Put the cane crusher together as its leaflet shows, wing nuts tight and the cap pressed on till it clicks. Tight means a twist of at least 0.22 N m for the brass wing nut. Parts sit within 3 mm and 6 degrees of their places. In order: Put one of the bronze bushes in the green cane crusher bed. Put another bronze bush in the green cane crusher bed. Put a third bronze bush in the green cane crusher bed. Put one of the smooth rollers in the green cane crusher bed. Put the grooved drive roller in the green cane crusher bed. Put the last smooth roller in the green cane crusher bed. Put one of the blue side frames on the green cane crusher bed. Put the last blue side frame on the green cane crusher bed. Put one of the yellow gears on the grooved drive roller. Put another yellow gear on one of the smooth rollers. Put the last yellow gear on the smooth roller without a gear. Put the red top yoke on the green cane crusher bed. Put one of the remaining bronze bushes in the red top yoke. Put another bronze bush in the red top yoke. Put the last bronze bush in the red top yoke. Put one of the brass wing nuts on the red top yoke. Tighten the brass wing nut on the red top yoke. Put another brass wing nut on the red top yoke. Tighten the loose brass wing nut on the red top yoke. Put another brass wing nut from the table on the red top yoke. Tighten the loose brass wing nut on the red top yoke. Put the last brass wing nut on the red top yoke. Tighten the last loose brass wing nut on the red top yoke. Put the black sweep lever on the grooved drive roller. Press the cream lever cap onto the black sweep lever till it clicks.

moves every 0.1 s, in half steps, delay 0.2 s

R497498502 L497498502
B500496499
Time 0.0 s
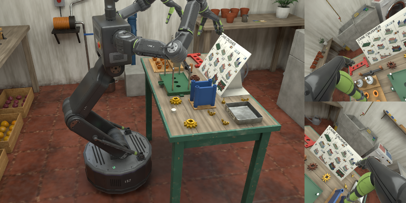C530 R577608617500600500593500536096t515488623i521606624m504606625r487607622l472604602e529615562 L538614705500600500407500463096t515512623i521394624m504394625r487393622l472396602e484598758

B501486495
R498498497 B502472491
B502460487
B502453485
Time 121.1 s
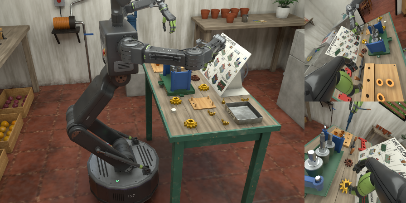C530 R582669638483599502507500600046t515516624i523577625m507577626r490540566l478539560e550623550 L529639738500600500429500571045t515483624i524423625m506423625r490460566l479461560e443610759

R498552497e498516501
R497524500e498508501
R499506498e501508504
Re500502500
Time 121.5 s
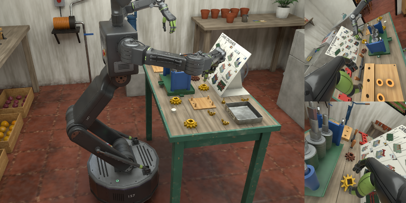C530 R582684638482598502509500600046t515516624i523577625m507577626r490540566l478539560e550628551 L529639738500600500429500571045t515483624i524423625m506423625r490460566l479461560e443610759

hold
hold
hold
hold
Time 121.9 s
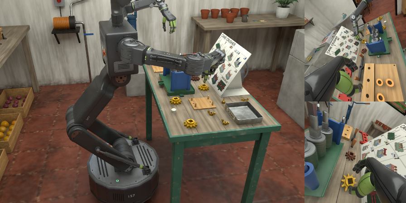C530 R583685638482598502509500600046t515516624i523577625m507577626r490540566l478539560e549628551 L529639738500600500429500571045t515483624i524423625m506423625r490460566l479461560e443611759

R500512500
R504526502500502500500
R504534502
R502536499
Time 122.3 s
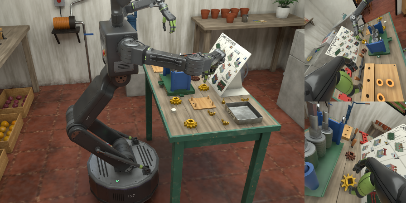C530 R583686638483598502509500600046t515516624i523577625m507577626r490540566l478539560e550629552 L529639738500600500429500571045t515483624i524423625m506423625r490460566l479461560e443611759

R499532498
R499526498
R499514498
hold
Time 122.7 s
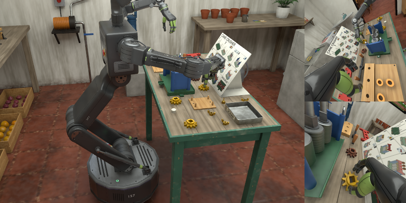C530 R583694639482598502510500599046t515516624i523577625m507577626r490540566l478539560e549634553 L529639738500600500429500571045t515483624i524423625m506423625r490460566l479461560e443611759

hold
Rt500505500i500495500m500494500
hold
Rt500505500i500495500m500494500
Rt500504500i500495500m500494500
